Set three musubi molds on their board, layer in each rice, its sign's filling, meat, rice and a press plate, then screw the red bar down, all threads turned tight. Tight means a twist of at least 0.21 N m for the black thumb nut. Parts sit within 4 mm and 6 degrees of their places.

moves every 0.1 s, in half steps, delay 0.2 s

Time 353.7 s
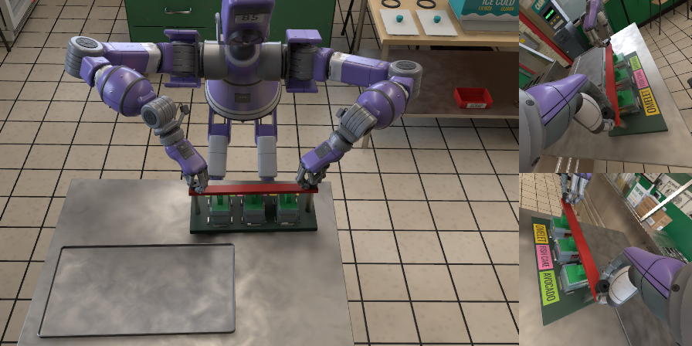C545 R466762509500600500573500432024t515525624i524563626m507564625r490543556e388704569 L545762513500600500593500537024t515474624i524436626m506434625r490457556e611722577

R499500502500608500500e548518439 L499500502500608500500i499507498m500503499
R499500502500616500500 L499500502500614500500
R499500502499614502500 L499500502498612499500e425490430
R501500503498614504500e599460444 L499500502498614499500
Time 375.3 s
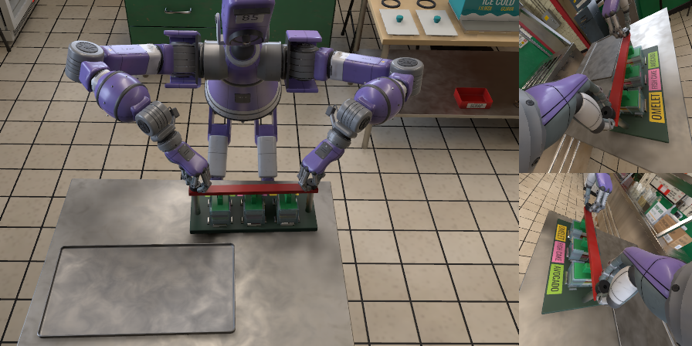C545 R466763509499600500584501446024t514525624i524563625m506565625r490542556e388705568 L545763513500600500584500554024t516473624i524434625m506434625r489457556e613722581

R497500501499594502500e514528467 L496500503501596498500
R497500501499598502500t504508499i498492498r500501499 L496498503501598498500
R497500501499590502500 L496500503500588500500t499488497m500504499
R496498503499580502500 L496500503500580500500
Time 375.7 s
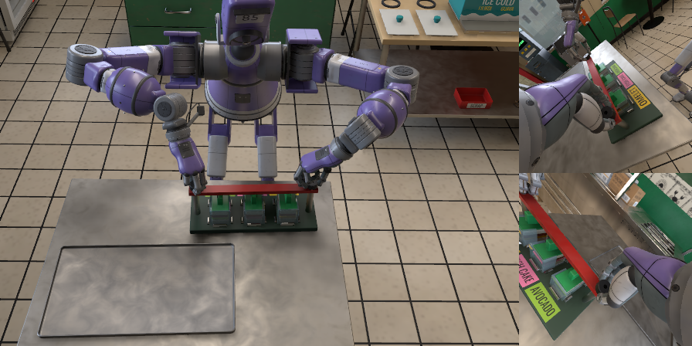C545 R466763509500600501536501407024t514526624i524563625m506565625r490542556e389709566 L545763513500600500600500494024t516473624i524434625m506435625r489457556e607722570

R498500504499574502500 L496498503501576498500
R498500504499574502500 L496500503500576496500
R498500504501576503500 L498500504499578497500t497487497m500503499
R498500504501576503500e567480464 L498500504499576497500e450476462
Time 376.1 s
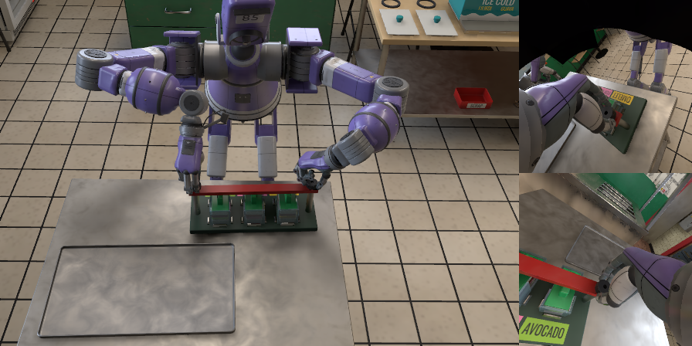C545 R465763509501600500479500402024t515525624i524563626m506565625r490543555e398705558 L545763513499600500580501440024t517474625i523435625m506435625r489457556e598723558

R498500504501576503500e569476469 L498498504501576498500t495487497m500502499
R498500504501574503500 L500498504500574496500e454464475
R498500504502574501500t507509498 L501500503500576496500t492488496e452446481
R496500507502562501500t503505499i499496499m499496499 L499498502499564497500t494493498i500503499m500501499e457440488
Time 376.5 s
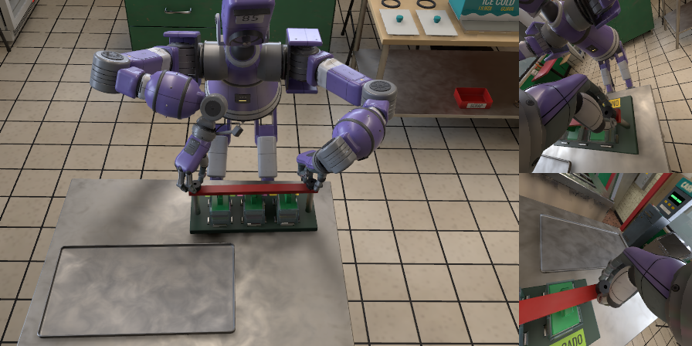C545 R465763509501600500433500426024t513525624i524562626m507565625r490543555e411701550 L545763513499600500539500408024t519473625i523434625m506436625r489457556e588720551

Rt498500500i500501500m500498500 L496498503t498500500i500501500m500501500
R496500507501490503500t496498500i500503500m500499499 L496498505501492498500t499502500i500499500m500501500
R497500505501440503500t497497500i500504500m500500499e461494521 L498498504501440498500t497503500i500498500m500499500
R498500504502404501500t497497500i500503500m500501499 L499500502499404497500t497502500i500497500m500498500e548500530
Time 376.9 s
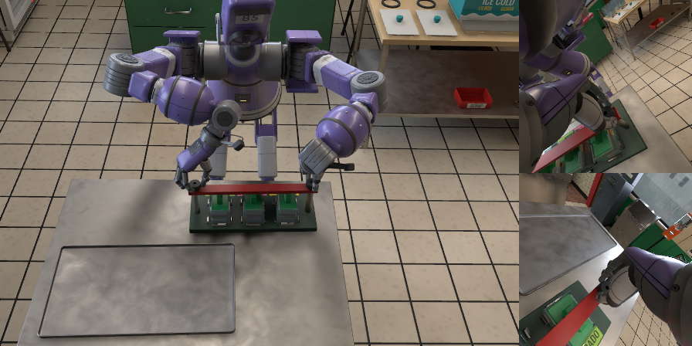C545 R465763509501600499409500458023t516526624i524561625m507567626r490543555e420701546 L545763513499600500500500400023t522473624i524435625m506434625r489457556e581712548

R499500502502386501500t499497500i500503500m500502500 L502500501499388497500t498502500i500497500m500497500
R501498503500400500500t499493500i500510500m500508500r500499503 L502498501501402498500t498507500i500493500m500492500r500501503e559496547
R500500500499444502500t501493500i500511500m500508500r500497506 L502498501503444499500t496508500i500492500m500492500r501502506
R500500500t502496500r500498507 Lt496505500i500494500m501493500r501503507
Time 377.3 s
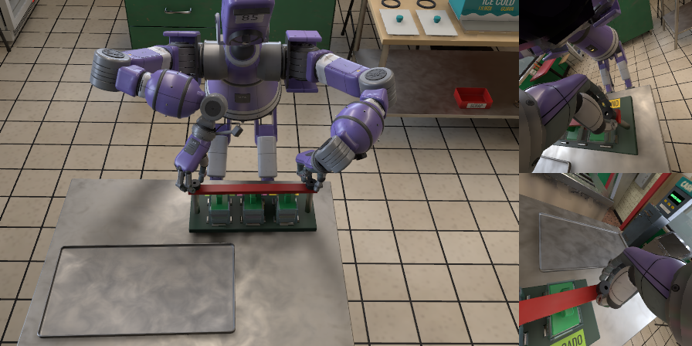C545 R465763509500600500437500422029t513522624i524565625m507567625r490543555e408701552 L544763514500600499545500410029t520477625i524432625m506433625r489457556e589712554

R500502500500498500500t502500500r500498506 Lt497501500r500501506
R500500500r500500505 Lr500500504
Rr500500503 Lr500500503
Rt500502500i500498500m499498500r500500502 Lt500497500i500502500m500501501
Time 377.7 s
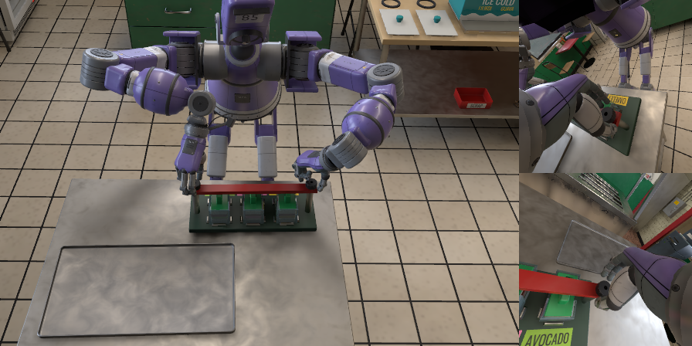C545 R465763509499600500468500405045t514516624i524576625m507575625r490541562e402703556 L545763514500600501573500431044t516483625i524424625m506425625r490460562e593712557

Rt500505500i500495500m499495500 Lt500494500i500505500m500504501r500500501
Ri500495500m500495500 Li500505500m500505500
Rt500504500i500495500m500495500 Lt500495500i500505500m500506500
Rt500504500i500495500m500495500 Lt500495500i500505500m500506500
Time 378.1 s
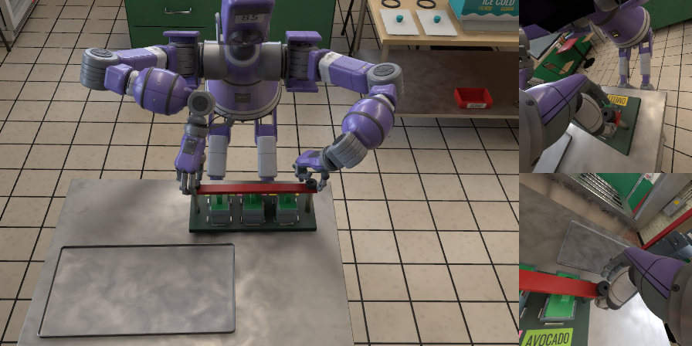C545 R465763509500600500468500405040t515519624i524574625m506574625r490540566e402703556 L545763514500600500572500431040t515480625i524426625m507425626r490460566e593712557

Rt500504500i500495500m500495500 Lt500495500i500505500m500505500
Rt500499500i500495500m500495500 Lt500500499i500505500m500506500
Ri500494500m500495500 Li500505500m500506500
Ri500494500m500495500 Li500505500m500501500
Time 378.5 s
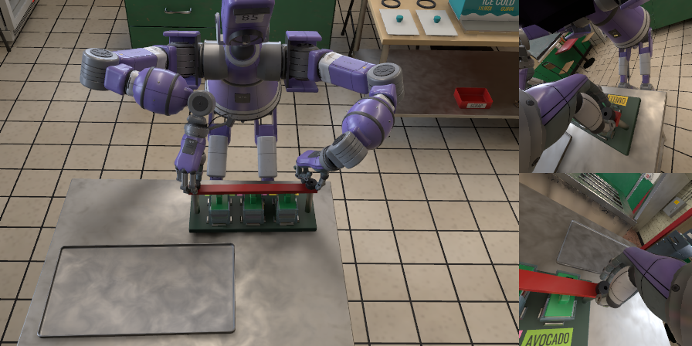C545 R465763509500600500468500405030t515523624i524567625m506567625r490540566e402703556 L545763514500600500572500431028t515476625i524433625m507433626r490460566e593712557

Ri499494500m500501500 Lt500496500i500502500m500503499
Rt500503499i499498499m500498499 Lt501483497i499506498m499508497r500500498
Rt501516497i498493497m500493497r500500498 Lt502476493i498510496m499512495r500500497
Rt502524494i498489496m499488496r500500497 Lr500500497
